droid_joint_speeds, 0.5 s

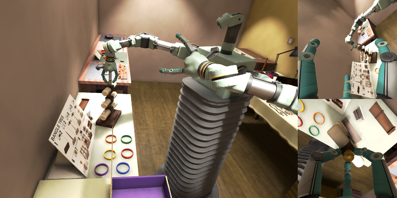R joints 97 57 -102 78 127 -102 159, 540 -435 315, 0 0 -100, -29 -96 0, 37, tips 0 -26 146, 24 14 146, -23 14 146. L joints 120 61 -106 106 -9 55 154, 445 120 668, 1 -100 -7, -92 2 -40, 142, tips 0 82 147, 71 -41 147, -71 -41 147. Torso joints 479. Base. Camera 913 712 890, -45 -74 -49, -88 46 11

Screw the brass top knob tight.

[-0.06, 0.01, 0.10, -0.01, -0.01, -0.06, -0.54, 0.72, 0.000, 0.000, 0.000, -0.001, -0.002, -0.001, 0.002, -0.001, 0.001, 0.00, 0.00, 0.00, 0.00, 0.00, 0.00, 0.00, 0.00, 0.000, 0.000, 0.000, 0.000, 0.000, 0.000, 0.000, 0.000, 0.000, 0.000, 0.000, 0.000, 0.000]
